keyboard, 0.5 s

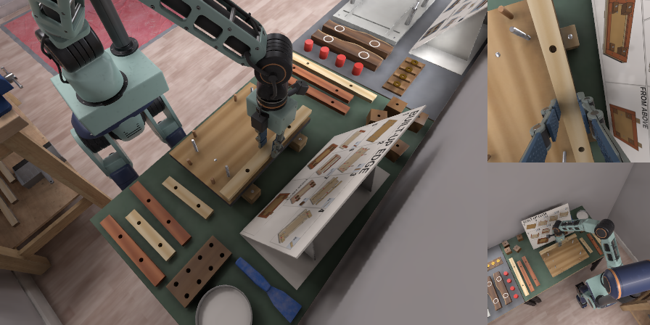R 37 602 385, 0 100 1, 76 0 -65, 31. Base. Camera 706, -4 87 49, 100 5 0

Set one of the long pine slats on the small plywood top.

> f8 x31
